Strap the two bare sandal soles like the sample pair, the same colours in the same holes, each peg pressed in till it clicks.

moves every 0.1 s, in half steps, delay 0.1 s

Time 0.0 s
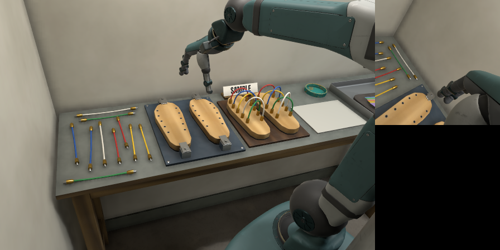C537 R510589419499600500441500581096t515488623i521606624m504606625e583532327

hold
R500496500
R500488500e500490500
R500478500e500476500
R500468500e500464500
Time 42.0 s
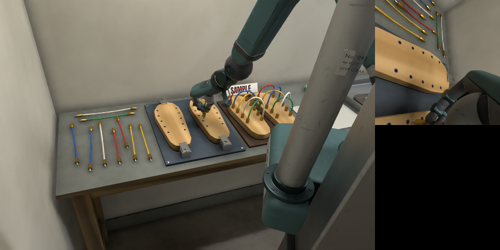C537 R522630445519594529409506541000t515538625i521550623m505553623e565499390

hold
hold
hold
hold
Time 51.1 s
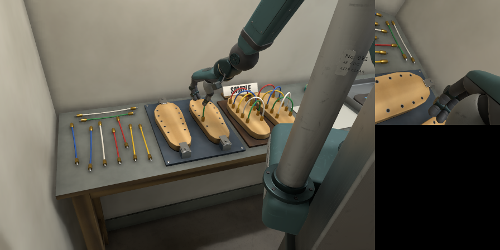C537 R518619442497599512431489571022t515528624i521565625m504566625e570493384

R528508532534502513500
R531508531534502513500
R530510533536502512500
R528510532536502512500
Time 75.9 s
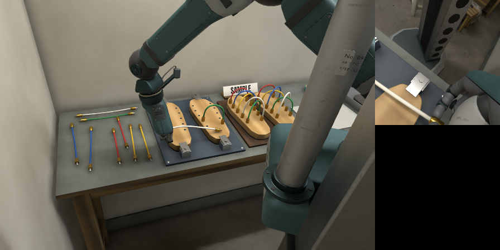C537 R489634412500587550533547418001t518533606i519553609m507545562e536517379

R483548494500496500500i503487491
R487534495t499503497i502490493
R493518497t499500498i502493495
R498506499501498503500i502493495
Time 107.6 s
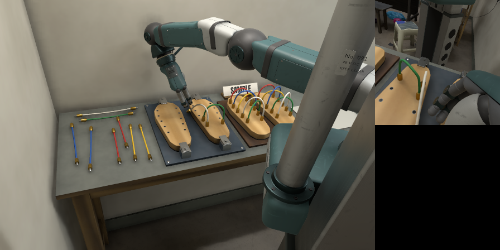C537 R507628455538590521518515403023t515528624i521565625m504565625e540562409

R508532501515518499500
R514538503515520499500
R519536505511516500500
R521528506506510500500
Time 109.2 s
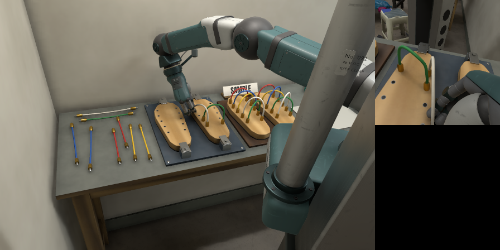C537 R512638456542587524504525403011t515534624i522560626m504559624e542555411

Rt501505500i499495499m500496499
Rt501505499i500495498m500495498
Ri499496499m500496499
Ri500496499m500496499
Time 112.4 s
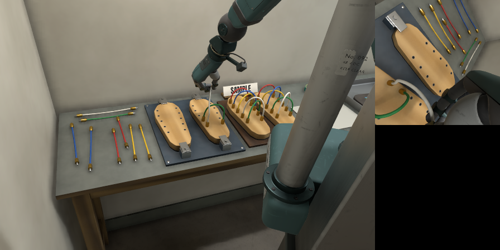C537 R526611448534583544408539498000t516538624i521553624m504551622e572492382

R513502488515522529500
R513504488515522529500
R513504488513522528500
R514504491512520530500
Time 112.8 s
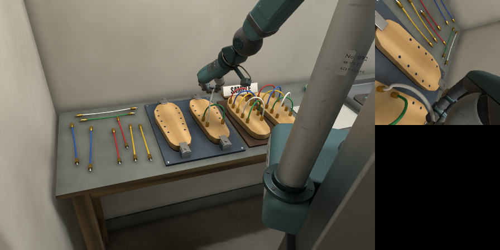C537 R528612446525584547403519517000t516538624i521553624m504551622e575489379

R514504491512520530500
R514504491511520532500
R512506492507520531500
R511510494505522532500
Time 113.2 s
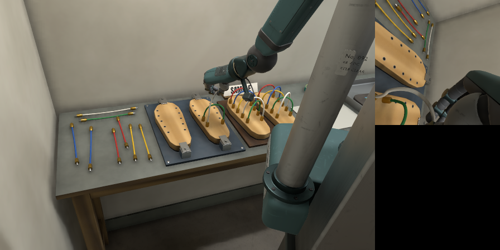C537 R530613444513585552405495532000t516538624i521553624m504551622e576489379

R510514497499522532500
R511516500493524529500
R509518504487524527500
R507520505486524527500
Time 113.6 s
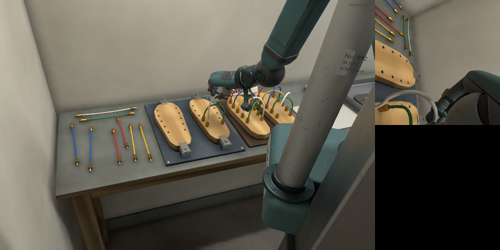C537 R532616443503588548415476547000t516538624i521553624m504551622e574491383

R506522507484524526500
R506524507482524523500
R506522507482524523500
R504524506484524524500
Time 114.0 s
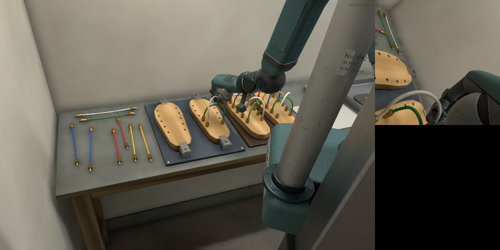C537 R532621444494592538430469564000t516539624i521553624m504551622e572495388

R505530504484522524500
R505532504486518520500
R504522501491510512500
R503510499
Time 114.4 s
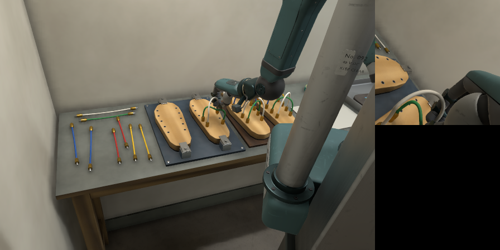C537 R533626445484594530446466577000t516540624i521553624m504551622e570499394

R503504499500500500500
hold
hold
hold
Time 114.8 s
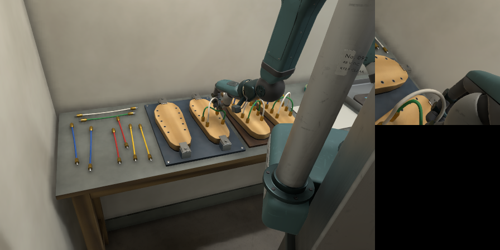C537 R533626445483594529447466578000t516540624i521553624m504551622e570500395

R500502504488500491500
R502504511479500483500
R503502514473500481500
R504500512475502482500
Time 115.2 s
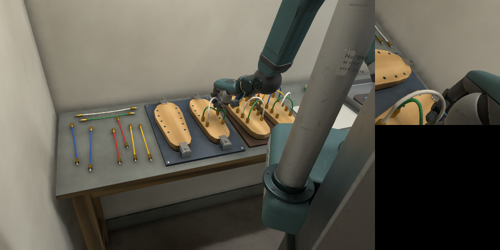C537 R533627446490597520445478580000t516540624i521553624m504551622e571498393

R503500508483500489500
R503500503493500495500
hold
hold
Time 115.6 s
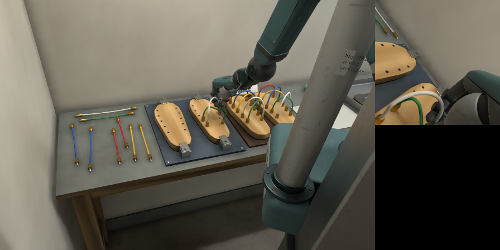C537 R534627447497599510444490582000t516540624i521553624m504551622e573496391

hold
R501504498
R500508496
R500510496
R499512497
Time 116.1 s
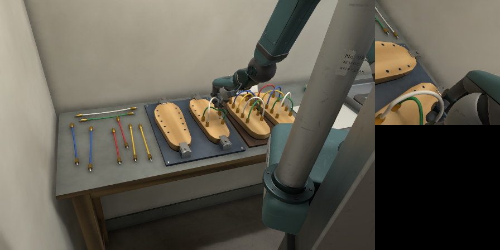C537 R534628447497599510444490582000t516540624i521553624m504551622e573497392

R500512500
R500514500
R504514500499500497500
R510514502
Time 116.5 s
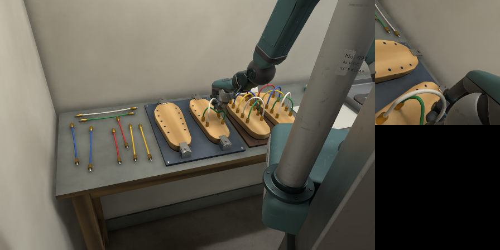C537 R534629447497599510444490582000t516540624i521553624m504551622e572498393

R513514505497502497500
R513514505495504496500
R509514504490502494500
R506512502486500491500
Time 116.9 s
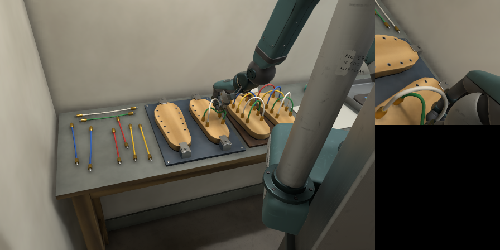C537 R536631448498600508445492583000t516542623i521553624m504551622e572498394

hold
hold
R503506499
hold
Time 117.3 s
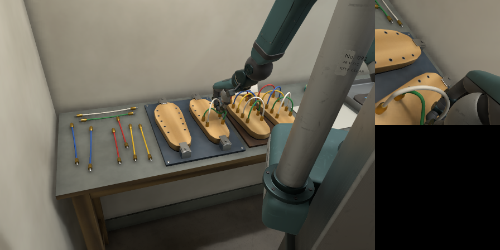C537 R536632448502600502445500584000t517542623i521553624m504550622e572499394

hold
R503512497
R504518495
R505522493
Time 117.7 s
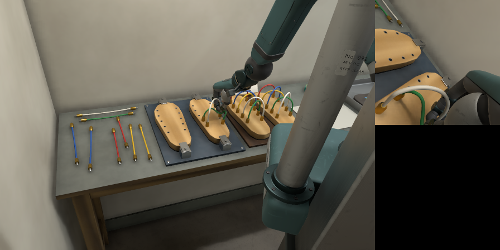C537 R536632448502600502445499584000t517542623i521553624m504550622e572499395

R505520493498500499500
R502516494
R502514494i500496499
Ri500497499
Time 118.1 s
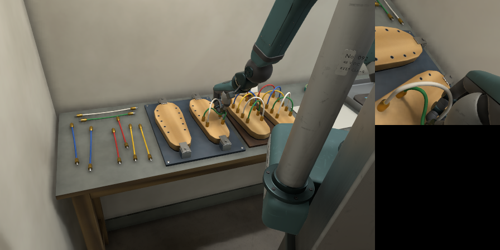C537 R536633448502600502445500584000t516543623i521553624m504550621e572500396

Rt500497501
hold
R505510493
R505506491t499496502
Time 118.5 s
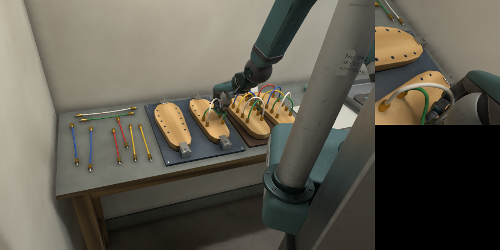C537 R536634448502600502445500584000t516543623i521553624m504550621e571500396

hold
Rt499495502
Rt500497501
Rt501498500
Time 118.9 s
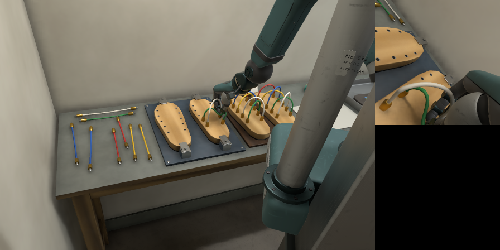C537 R536633447502600502445500584000t516543624i521554624m504550621e572499395

hold
hold
R506514496i500497499
R506520496
R507524494
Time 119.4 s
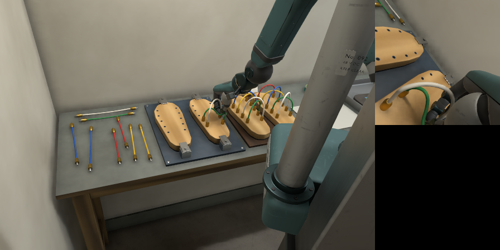C537 R537634447502600502445500584000t516543623i522554624m504550621e572500395

R506526496t500496502
Rt500494502
Rt500493502i499498499
R505520493t499492502m500501501
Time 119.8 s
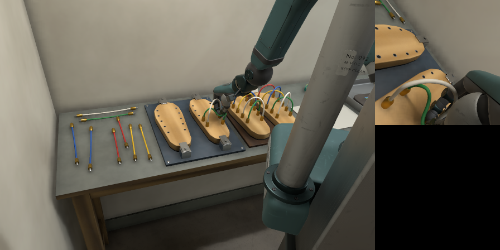C537 R537635447502600502445499584000t516543624i522555624m504549621e571501397

hold
hold
R504510495
R505504493
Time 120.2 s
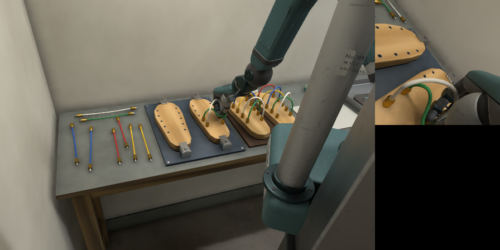C537 R537636447502600502445499584000t514541624i522555624m504548620e571501397

R507510494t502501500
R507518492
R507520492
R505520493t501498500
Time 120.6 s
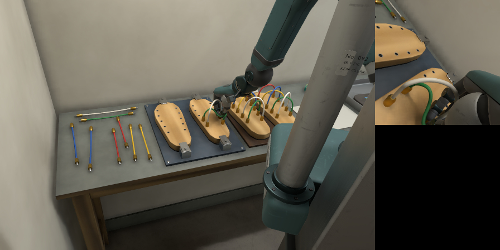C537 R537636446502600502445499584000t515543624i522556625m504549621e571501397

Ri500498500
Rt502498500
Rt502497500
Rt502496500i499499499
R504516495t500496502i499502501m500503505
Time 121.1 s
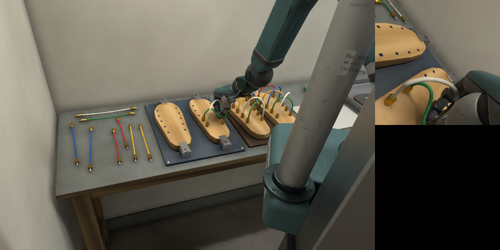C537 R537636446502600502445499584000t515543623i522555625m504549620e571501397

R502508501t500495502
R499500504i499502501m500503505
R499498504m500500503
R499494502m500499503
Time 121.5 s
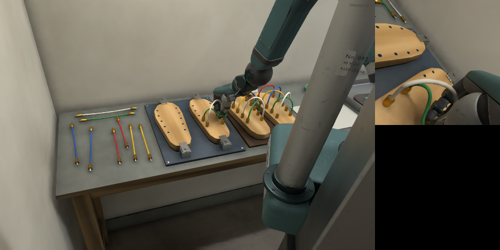C537 R537635447503600502445500584000t515541624i521557626m504548623e571501397

R500492500t500501500i500497499m500503501
R500492500t500504499i500496499m500502500
R500494500i500496499m500501499
hold
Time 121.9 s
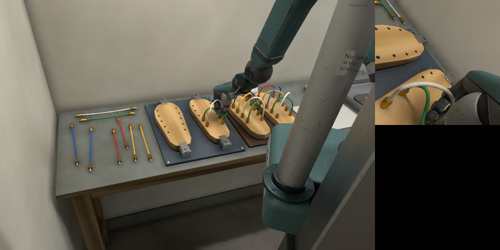C537 R537634447503600501445500584000t516542624i521556625m504550625e572500396

hold
R497498501t500501500i500499500m500501500
R499496504t500495500i500504500m500507500
R509484510500504500500t500489500i500509500m500514500
R520470516500506500500t499487500i500510500m500515500
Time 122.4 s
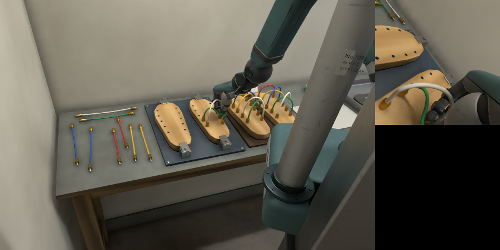C537 R537634448503600502445500584000t516540624i521556625m504553625e572500396

R526452516500506500500t499488500
R521438517500506500500t499494500
R515436512500504500500t500498500
R512444509500504500500
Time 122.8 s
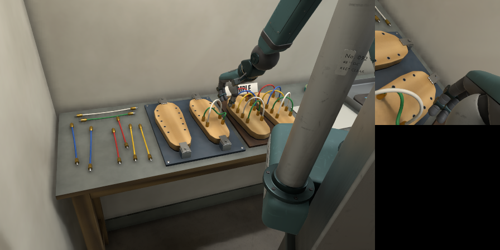C537 R541623451503600502449500586023t515528624i521565625m504565625e577494391

R507466503
Rt500501500
hold
hold
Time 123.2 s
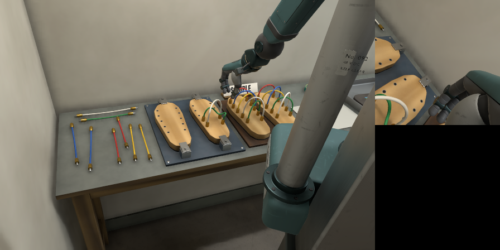C537 R542617452503600501450500587023t515528624i521565625m504566625e581490385

hold
Rm500500501
Rt500496501i499506502m500496498
Rt500484503i498519503m501484486
Rt500470501i496532500m501479469
Rt500465498i495533497m502482460
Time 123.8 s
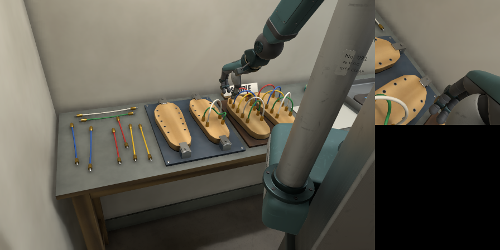C537 R542617452503600501450500587028t515524625i521572627m504560621e581490385

Rt500474497m501492468
Rt500486497m501499480
Ri499503499
Rm500501496
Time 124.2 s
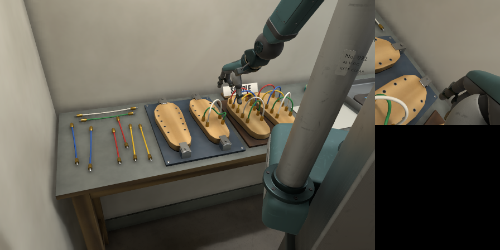C537 R542617452503600501450500587069t515490624i516605624m506543579e581490385

hold
R486502491500496500500t501515501i500490501m500500499
R454510469502486501500t501516501i500489502
R429518451502480501500t500514499i500487501
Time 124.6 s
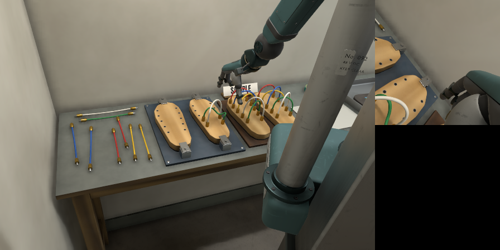C537 R541617451503600501449500586068t515491624i515603624m506543575e580490385

R416522444502476501500t500509493i500487491
R415522444499476502500t500511486i500488489
R415522442499478502500t500510484i500489483
R415522442501478503500t501510488i501490489
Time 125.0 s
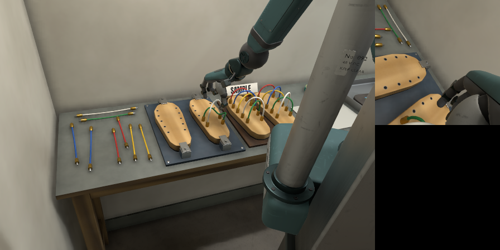C537 R526621441502600503436499577039t516510618i515583619m506543574e573493385

R413522441501478503500t501510494i501490494
R413520441499478502500t500500499i500501501
R414520439499478502500t500505499i500497499m500500498
R416522440501478503500t500502499i501497499m500501500
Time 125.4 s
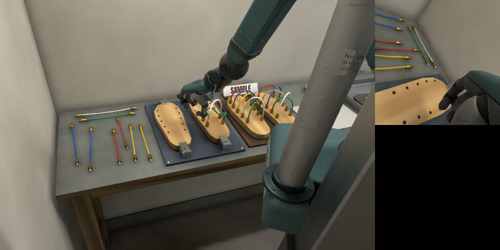C537 R509626430500600503425498566023t517520607i516573609m506543574e563496383

R416522440501480503500
R415520442499480502500t500502500m500500501
R416520440499480502500t500499500i500498499
R418520441501482503500t500501500i500496499m500500498
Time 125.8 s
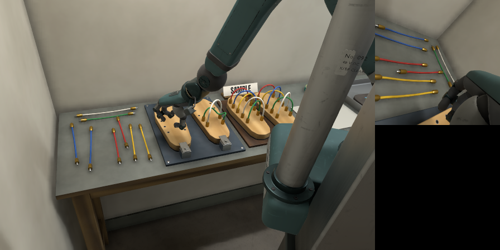C537 R491630419499600503416497554020t517523606i517571608m506544574e553501380

R419520443501482503500t500499500i500499500m500500499
R426522448499484502500t500502500i500498500m500500499
R436524454499488502500t500501500i499502501m500500501
R453530465499492502500
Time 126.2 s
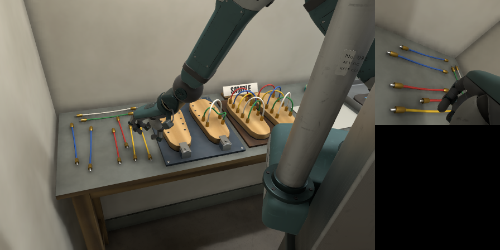C537 R475635408498600504410497543018t517523606i517568607m506544573e544507377

R474538479i500502500
R489536489501498503500
hold
R501504498
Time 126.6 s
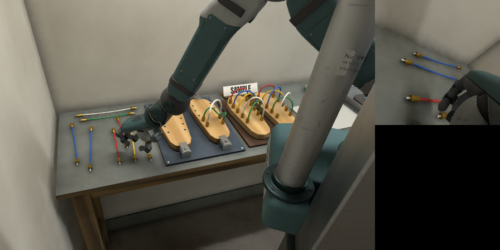C537 R468642403497600503408496539018t517524606i517570607m506544574e538514376

R503500499500500500500
R500500500
hold
R500506500
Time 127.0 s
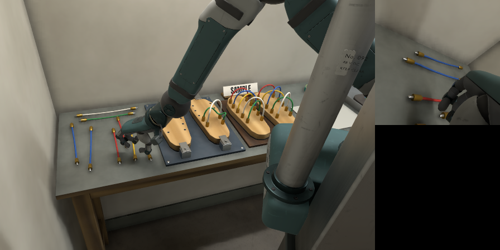C537 R468642403496600503408495539018t517524606i517570607m506544574e537514376

R500520500
R498534499498502499500
R498538499
R500534500
